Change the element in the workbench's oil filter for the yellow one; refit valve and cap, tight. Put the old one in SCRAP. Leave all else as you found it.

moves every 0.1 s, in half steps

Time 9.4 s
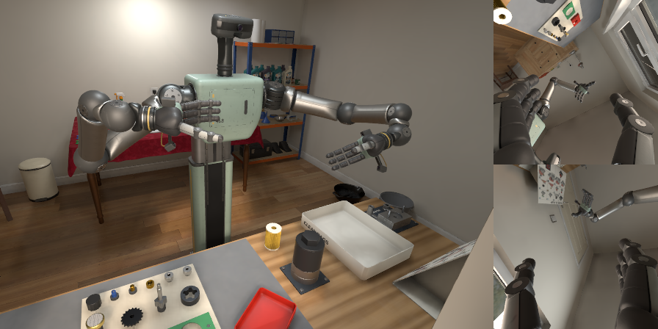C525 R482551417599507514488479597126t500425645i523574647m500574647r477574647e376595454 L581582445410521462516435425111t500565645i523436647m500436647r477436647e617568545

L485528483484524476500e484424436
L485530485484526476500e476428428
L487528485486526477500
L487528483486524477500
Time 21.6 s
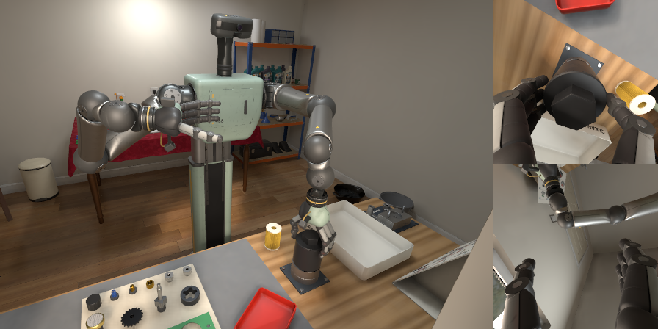C525 R482551417599507514488479597126t500425645i523574647m500574647r477574647e376595454 L555644417500600500429500570094t500556645i523448647m500444646r477450647e569553487

L501500504500596500500t500505500i500493500m500492500r500486499
L501498504502604500500t500502500m500498500r500494500
L503498505502604498500m500502500r500501500e485478495
L501498504500606498500m500504500
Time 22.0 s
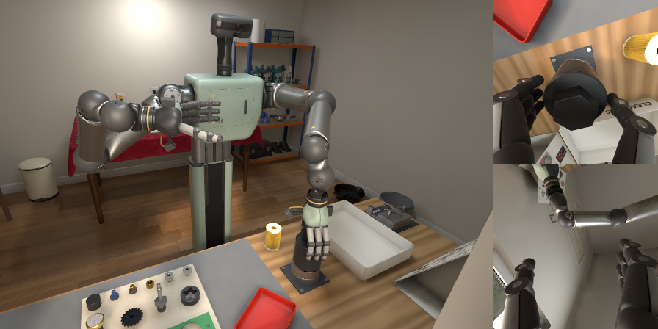C525 R482551417599507514488479597126t500425645i523574647m500574647r477574647e376595454 L555644417500600500500500600101t500559645i523443647m500440646r477442647e568549487

L501498504500606500500
L501498504502604500500r500501500
L501498504502604498500
L501498504500606498500m500501500
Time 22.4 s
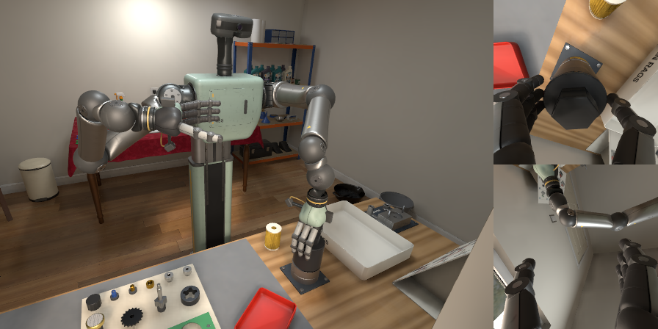C525 R482551417599507514488479597126t500425645i523574647m500574647r477574647e376595454 L555645417501600500571499570100t500559645i523443647m500442646r477443647e567544487

L501498504500604500500t500499500e492492498
L501498504502606500500e493504496
L501498504502606500500e495506497
L501498504502606500500e493504496
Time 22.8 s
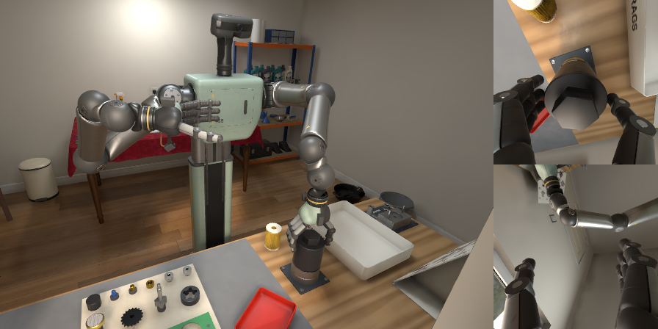C525 R482551417599507514488479597126t500425645i523574647m500574647r477574647e376595454 L555644417500600500600500498098t500559645i523443647m500443646r477443647e566543488

L501498504500604498500e493502496
L499498504500606498500e495506497
L502498502500604500500e496506497
L502500502502606500500e495508497
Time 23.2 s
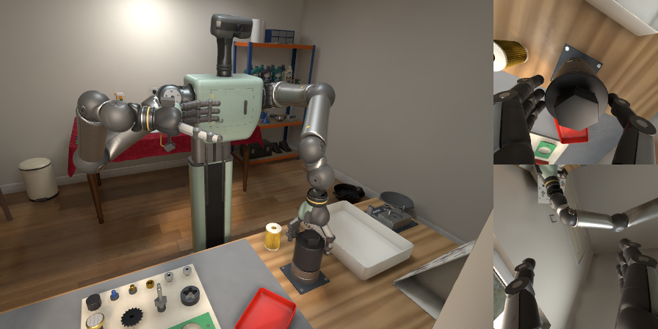C525 R482551417599507514488479597126t500425645i523574647m500574647r477574647e376595454 L555644417500600500569500428098t500559645i523443647m500443646r477443647e567543488

L501498504502604498500e493504496
L499500504500606498500e493502496
L501498504500606500500e495502497
L501498504502606500500e496508497
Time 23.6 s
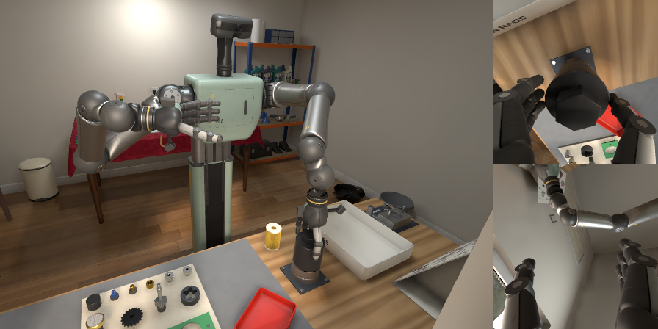C525 R482551417599507514488479597126t500425645i523574647m500574647r477574647e376595454 L555645418500600500496500400098t500559645i523443647m500443646r477443647e566542488

L502498502500606500500e496506497
L501498504500604498500e493502496
L501498504500606498500e493502496
L499498504502606500500e493504496
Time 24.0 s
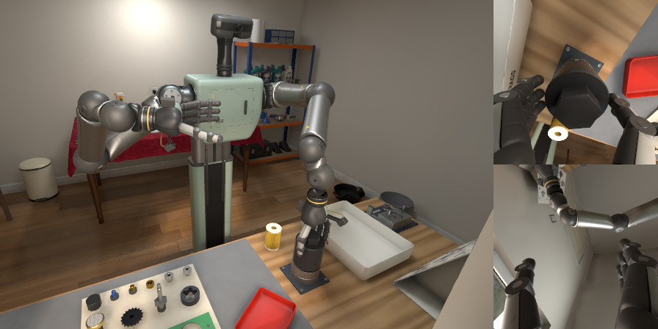C525 R482551417599507514488479597126t500425645i523574647m500574647r477574647e376595454 L555645417500600500426500433098t500559645i523443647m500443646r477443647e566542488

L499498504502606500500e495506497
L500498502500606500500
L502498502500604500500
L501496504500604498500
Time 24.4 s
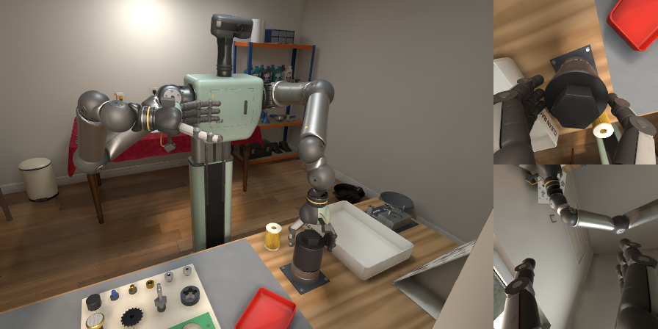C525 R482551417599507514488479597126t500425645i523574647m500574647r477574647e376595454 L555645417500600500400500506098t500559645i523443647m500443646r477443647e565540488

L501498504500602498500
L501498504500584500500
L501498504502558500500
L502498502500532500500
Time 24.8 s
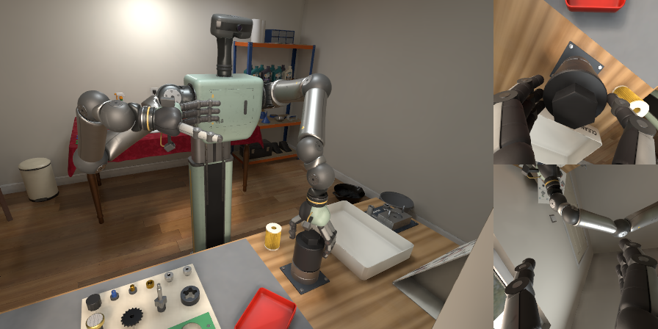C525 R482551417599507514488479597126t500425645i523574647m500574647r477574647e376595454 L555645418500600500419500558098t500559645i523443647m500443646r477443647e562535488

L502498502500510500500
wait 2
Lt500498500i500501500m500502500r500502500
Lt500495500i500505500m500506500r500505500
Lr500505500
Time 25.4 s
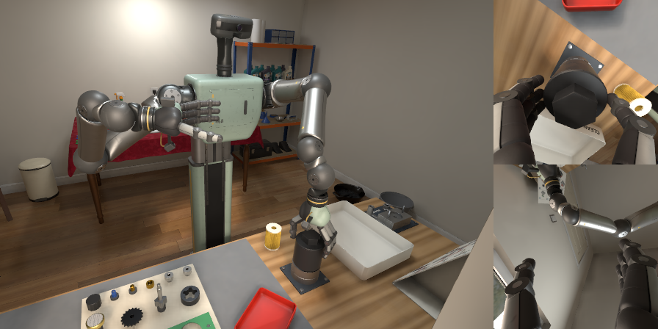C525 R482551417599507514488479597126t500425645i523574647m500574647r477574647e376595454 L555644417500600500419500559095t500557645i523444647m500444646r477445647e562535488

Lm500506500r500505500
Lt500497500i500505500m500506500r500505500
Li500505500m500501500r500505500
Lt500497500r500505500
Lt500502500i500505500r500505500
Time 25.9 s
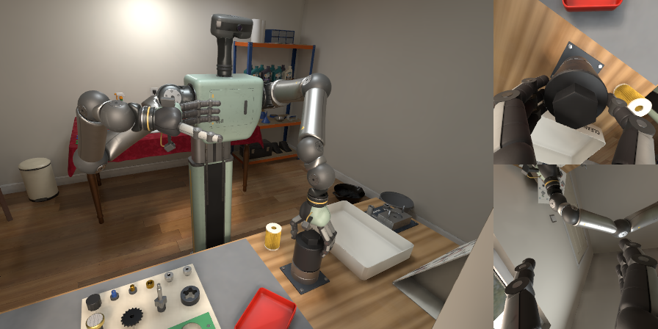C525 R482551417599507514488479597126t500425645i523574647m500574647r477574647e376595454 L555645417500600500419500559089t500554644i523451647m500448646r477452646e562535488

Li500505500r500505500
Li500500499r500505500
Li500499500r500505500
Lt500490501i500504500m500505501r500504500
Lt500473499i500513500m500513501r500512500
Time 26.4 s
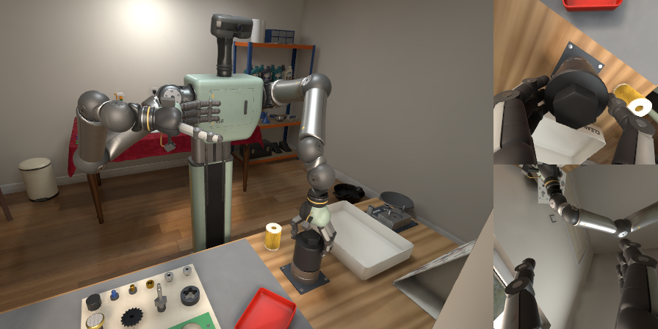C525 R482551417599507514488479597126t500425645i523574647m500574647r477574647e376595454 L555645417500600500419500559087t500554645i523452646m500449646r477455646e562535488

Lt500458494i500521499m500521500r500520498
L499498504500496500500t500456491i500523498m500524499r500523497
L499498504500478500500t500456490i500525497m500526498r500524496
L500498502498454500500
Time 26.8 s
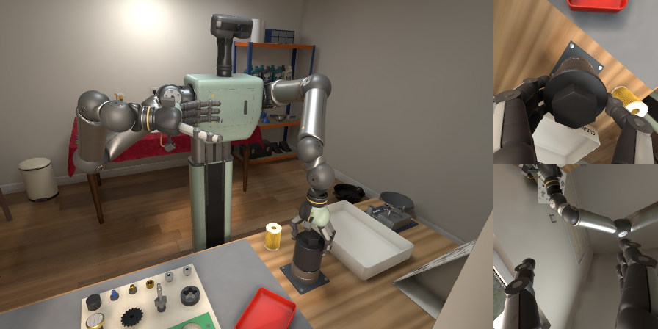C525 R482551417599507514488479597126t500425645i523574647m500574647r477574647e376595454 L555644418500600500413500549084t500551645i523453647m500449647r477456647e562536488

L502498502498426502500
L502498502498406502500
L502498502498396500500
L502498502498394500500
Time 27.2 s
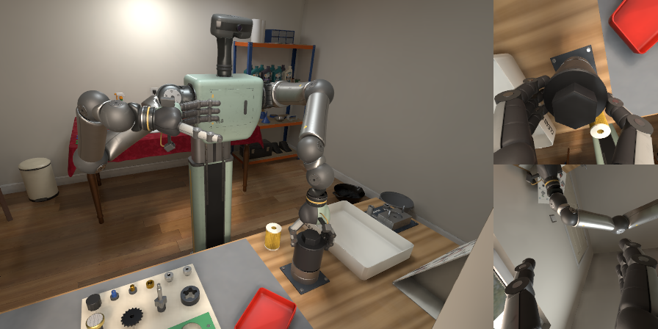C525 R482551417599507514488479597126t500425645i523574647m500574647r477574647e376595454 L555644418500600500402500481084t500551645i523453647m500449647r477456646e565540488

L502498502498394502500
L504498503498394502500
L504498503498394502500
L504498503498394502500
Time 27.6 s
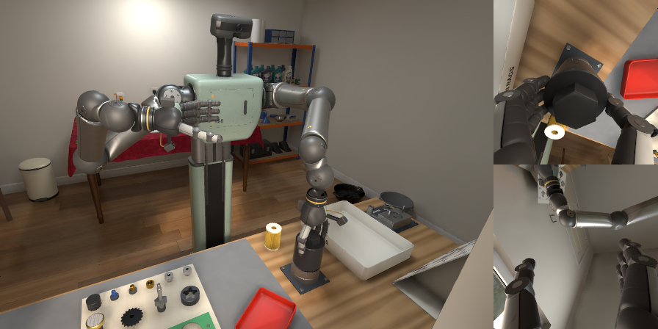C525 R482551417599507514488479597126t500425645i523574647m500574647r477574647e376595454 L555644417500600500445500417084t500551645i523453647m500450647r477457646e567546487

L503498505498394502500
L503498505498394502500e500518498
L503498505498396500500e498506498
L503498507496394499500
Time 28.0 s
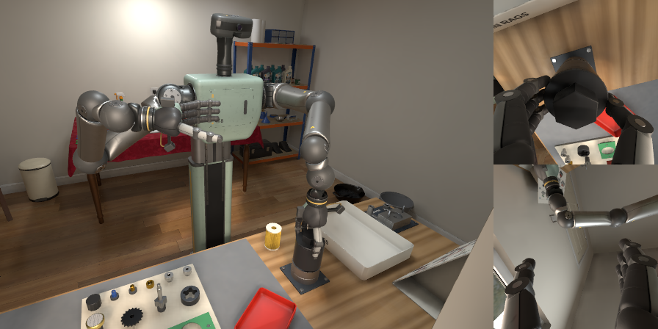C525 R482551417599507514488479597126t500425645i523574647m500574647r477574647e376595454 L555644417500600501521501402084t500551645i523454646m500450646r477457646e567549487

L503498507496394499500e504504501
L505498507496394499500e498498500
L503498507496394499500e498498500
L502498509496396499500e504500503
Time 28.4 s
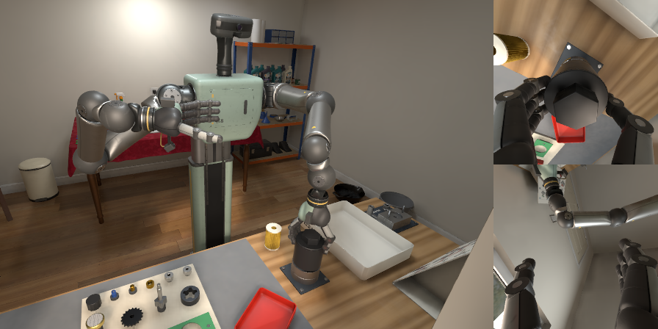C525 R482551417599507514488479597126t500425645i523574647m500574647r477574647e376595454 L555644417499600501585502447084t500552645i523454646m500450646r477457646e567550487

L502498509496394497500e500500500
L502498509498394498500e496500497
L500498510498394498500e495504497
L500498510498394498500e498502500
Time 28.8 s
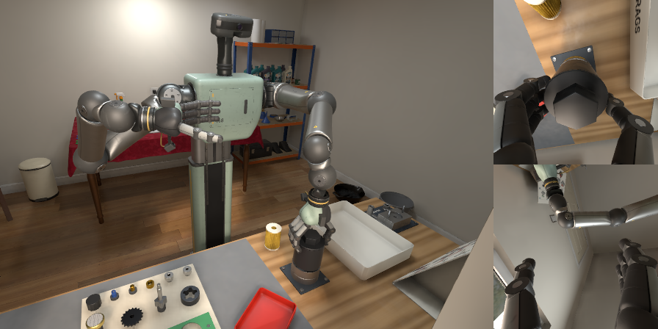C525 R482551417599507514488479597126t500425645i523574647m500574647r477574647e376594454 L555644417499600500597501524084t500551645i523454646m500450646r477457646e568550487

L500498510498394498500e494500499
L498498510500396498500e493498496
L498498510500396498500e487504493
L498498510500396498500e487506493
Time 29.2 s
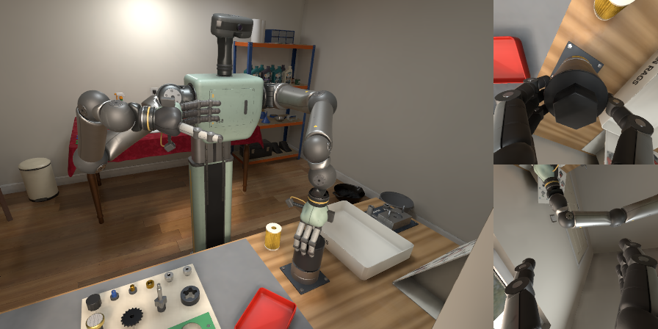C525 R482551417599507514488479597126t500425645i523574647m500574647r477574647e376595454 L556644417499600500551501586084t500551645i523454646m500450646r477457646e569549488

L496498509500394500500e491504496
L496498507500396500500e491500496
L496496507500396500500e489502496
L495496505500396500500e489508494
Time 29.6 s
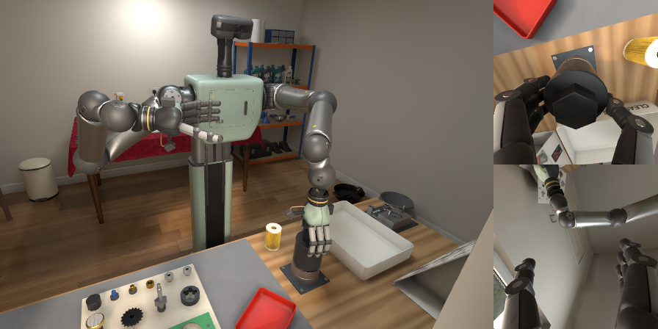C525 R482551417599507514488479597126t500425645i523574647m500574647r477574647e376595454 L556644417500600500474500597084t500551645i523454646m500450646r477457646e569549488

L495494505500394500500
L495494505498398500500
L495492503498418502500
L497492504498442502500
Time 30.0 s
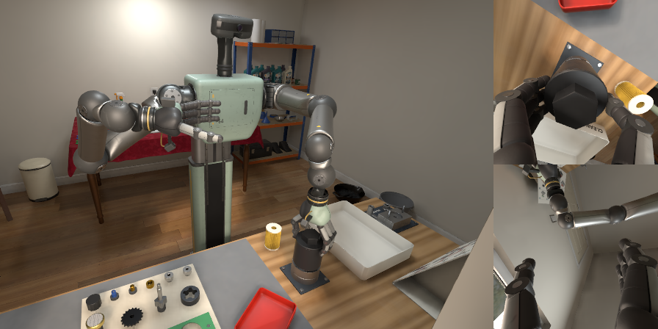C525 R482551417599507514488479597126t500425645i523574647m500574647r477574647e376595454 L556644418500600500419500559084t500551645i523454646m500450647r477457646e570553488

L497492504498468500500
hold
L498492502
L498492502500500500500
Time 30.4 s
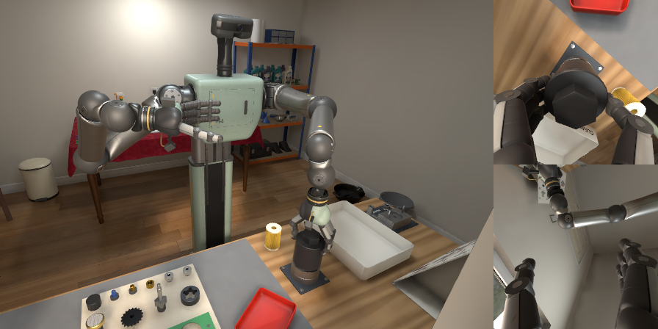C525 R482551417599507514488479597126t500425645i523574647m500574647r477574647e376595454 L556644418500600500414500551084t500551645i523454646m500450647r477457646e570554488

hold
hold
Lt500466495i500518498m500519499r500517498
L498494502498502500500t500488500i500506500m500506500r500506500
L498496502t500501500i500499500m500499500r500499500
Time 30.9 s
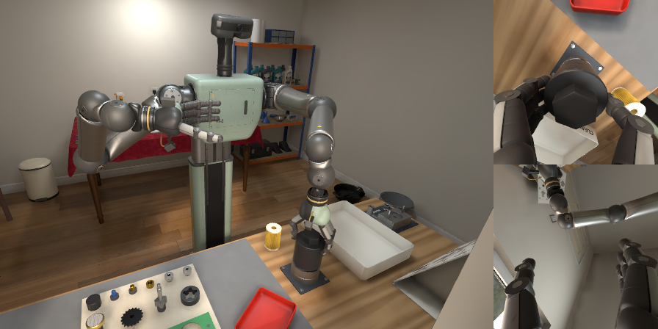C525 R482551417599507514488479597126t500425645i523574647m500574647r477574647e376595454 L556644418500600500414500551085t500552645i523453646m500449646r477456646e569554488

L498498502
Lt500501500m500499500
L498498502500506500500i500499500r500499500
L498498502500524500500t500502500i500497500m500498500r500498500
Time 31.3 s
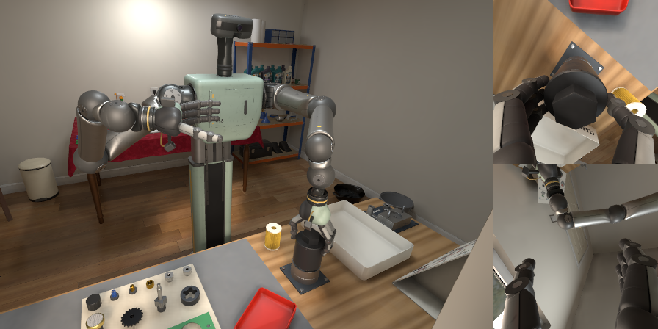C525 R482551417599507514488479597126t500425645i523574647m500574647r477574647e376595454 L555644417500600500416500554089t500554645i523451646m500447646r477454646e569554488

L499498504500548500500t500505500i500493500m500494500r500491500
L499500504500576500500t500508500i500491500m500490500r500486500
L501500504502594500500t500505500i500494500m500494500r500488500e489480496
L501498504502602498500t500502500m500498500r500495500
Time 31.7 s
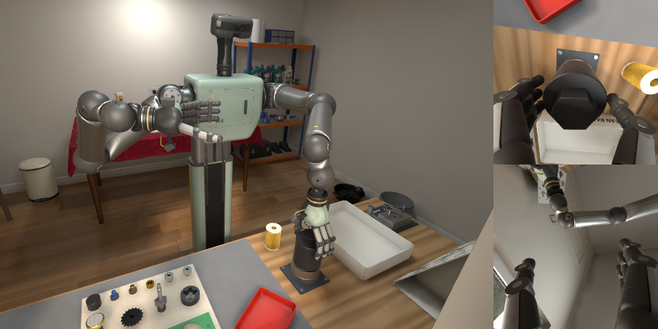C525 R482551417599507514488479597126t500425645i523574647m500574647r477574647e376595454 L555644417500600500460500592103t500560645i523444647m500439647r477441647e569551488

L501496504500606498500m500502500
L501498506500606500500t500499500m500503500r500502500
L503498505502606500500m500503500
L503498505502604498500e482476496
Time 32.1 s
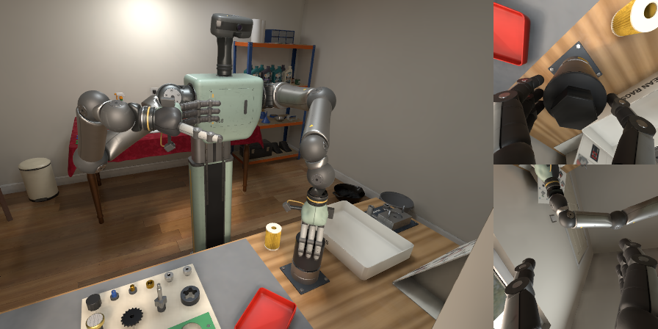C525 R482551417599507514488479597126t500425645i523574647m500574647r477574647e376595454 L555644417500600500538500593099t500559645i523444647m500442646r477442647e568546488

L501498504502604498500
L499498504502606500500
L502498502500604500500e495502497
L501498504500604500500e500508498
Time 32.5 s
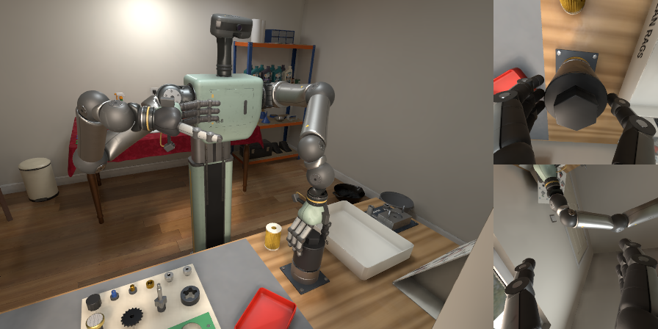C525 R482551417599507514488479597126t500425645i523574647m500574647r477574647e376595454 L555644417500600500593500538098t500559645i523444647m500443646r477443647e566542488

L503498505502604500500e495504497
L501500504502604500500e493504496
L499500504500604500500e495504497
L499498504500604498500e495506497
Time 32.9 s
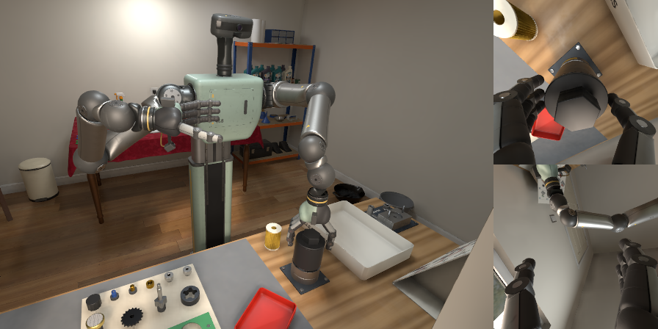C525 R482551417599507514488479597126t500425645i523574647m500574647r477574647e376595454 L555644417500600500592500461098t500559645i523444647m500443646r477443647e566542488

L501496504500604498500e495506497
L501498504502606500500
L502498502502606500500e491500496
L502498502500606498500e496506497
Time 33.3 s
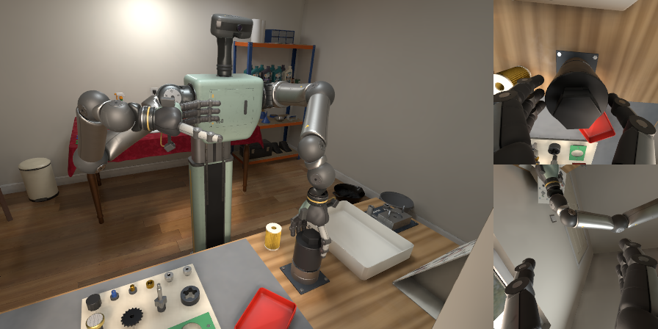C525 R482551417599507514488479597126t500425645i523574647m500574647r477574647e376595454 L555644417500600500536500407098t500559645i523444647m500443646r477443647e566541488

L501498504500604500500e500510498
L501498504500606500500e496506497
L501498504500604500500e495502497
L499498504500604498500e489504494
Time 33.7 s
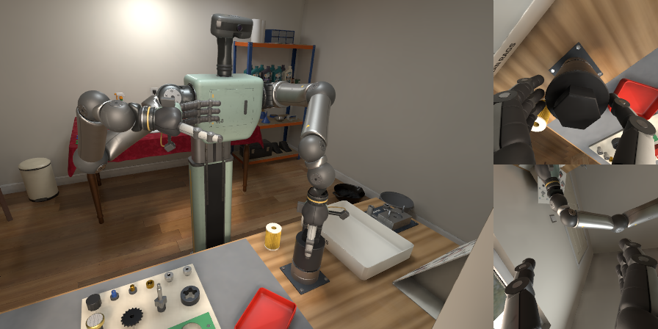C525 R482551417599507514488479597126t500425645i523574647m500574647r477574647e376595454 L555644418500600500459500409098t500559645i523444647m500443646r477443647e567542488

L500498502500604498500e489506494
L501500504502606500500e495506497
L501498504502606500500e495504497
L502498502500606500500
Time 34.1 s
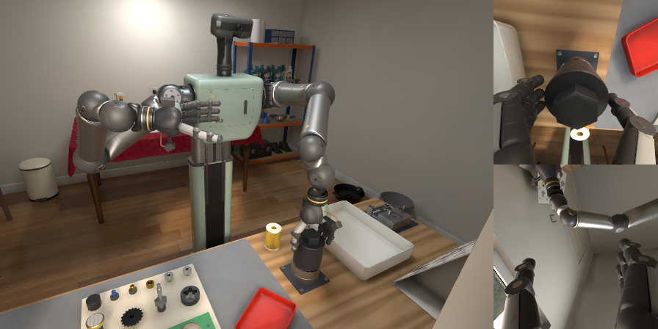C525 R482551417599507514488479597126t500425645i523574647m500574647r477574647e376595454 L555644417500600500406500466098t500559645i523444647m500443646r477443647e566542488

L502498502500604500500e486488497
L501496504500604498500
L499498504500602498500
L501498504502582500500
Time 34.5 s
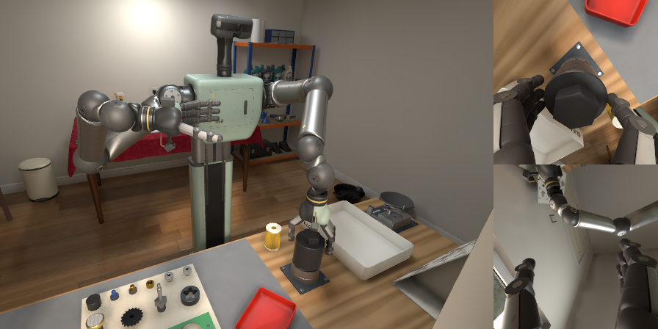C525 R482551417599507514488479597126t500425645i523574647m500574647r477574647e376595454 L555644417500600500408500540098t500559645i523444647m500443646r477443647e564537488

L501498504502558500500
L502498502500532500500
hold
hold
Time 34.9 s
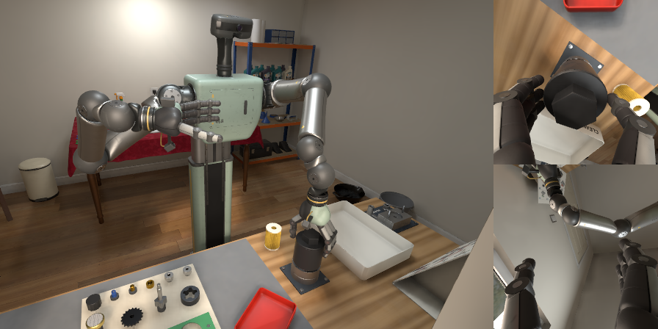C525 R482551417599507514488479597126t500425645i523574647m500574647r477574647e376595454 L555644417500600500418500558098t500559645i523444647m500443646r477443647e562535488

hold
Lt500497500i500504500m500504500r500504500
Lt500496500i500505500m500505500r500505500
Li500505500m500505500r500505500
Lt500496500i500505500m500505500r500505500
Li500505500m500505500r500505500
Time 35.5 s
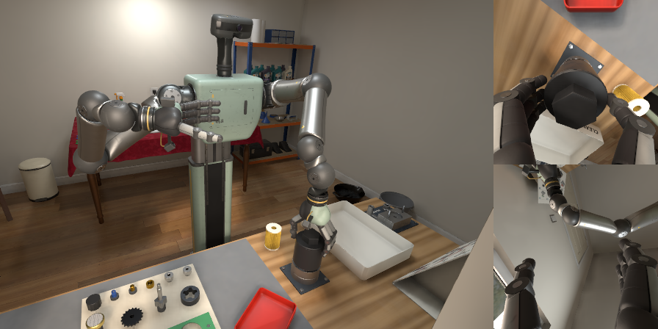C525 R482551417599507514488479597126t500425645i523574647m500574647r477574647e376595454 L555644417500600500418500558090t500555645i523449647m500447646r477448646e562535488

Lt500497500i500505500m500501500r500505500
Lt500497500i500505500r500505500
Lt500501500i500505500r500505500
Li500501500r500505500
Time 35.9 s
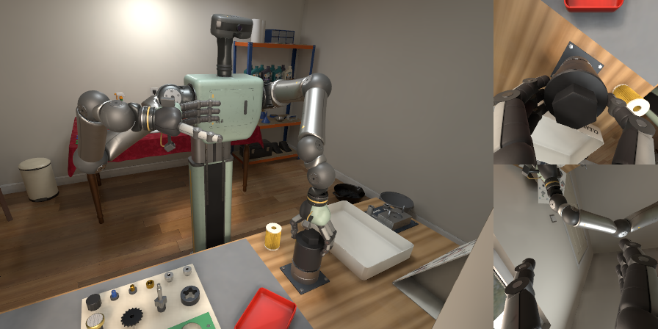C525 R482551417599507514488479597126t500425645i523574647m500574647r477574647e376595454 L555644417500600500418500557090t500555645i523453646m500447646r477455646e562535488

Lr500505500
Lt500497500r500501500
Lt500481500i500509500m500509501r500508500
Lt500465496i500517499m500518500r500516499
Lt500456491i500524497m500524499r500523497
L501498504500488500500m500524499r500523497
L501498504498468500500t500457490i500526497m500526498r500525496
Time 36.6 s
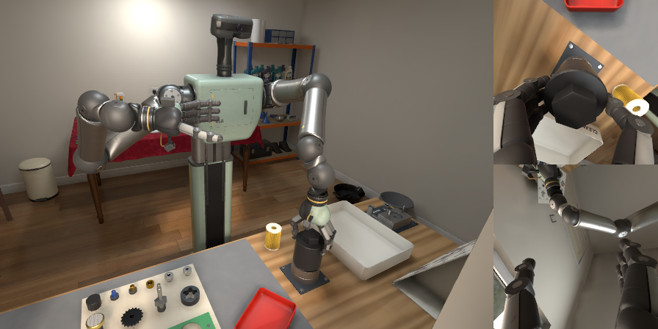C525 R482551417599507514488479597126t500425645i523574647m500574647r477574647e376595454 L555644418500600500416500555084t500550645i523454646m500449647r477456647e562535488

L500498502498440502500
L500498502498414502500
L502498502498400500500
L502498502498396500500
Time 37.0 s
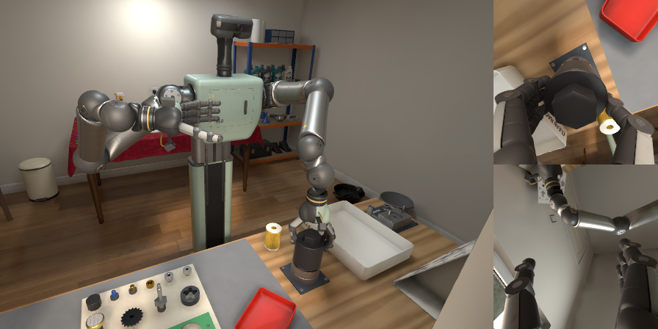C525 R482551417599507514488479597126t500425645i523574647m500574647r477574647e376595454 L555644418500600500400500499084t500550645i523454646m500449647r477456646e565539488

L502498502498396502500
L502498502498396502500
L502498502498396502500
L502498502498394502500
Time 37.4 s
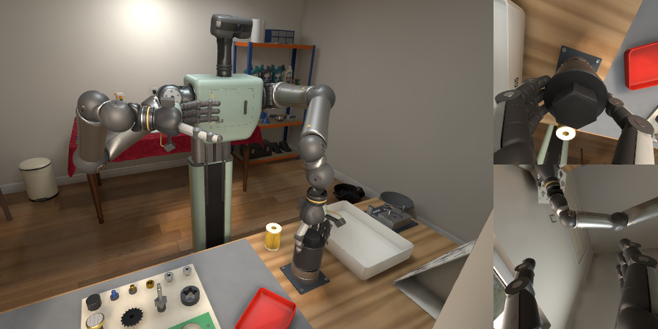C525 R482551417599507514488479597126t500425645i523574647m500574647r477574647e376595454 L555644417500600500430500429084t500551645i523454647m500449646r477457646e567545488

L504498503498394502500
L503498505498396502500
L503498505498394502500e498512498
L503498505496394501500i500524497m500524498r500523497e498498500
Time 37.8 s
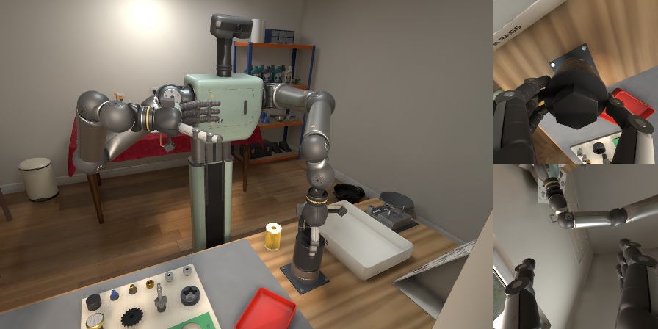C525 R482551417599507514488479597126t500425645i523574647m500574647r477574647e376595454 L555643417500600501502501400084t500551644i523455647m500450646r477457646e567549487

L503498507496394499500e500498500
L503498507496396499500e500502500
L503498507496396499500e500504500
L502498509496396499500e505502503
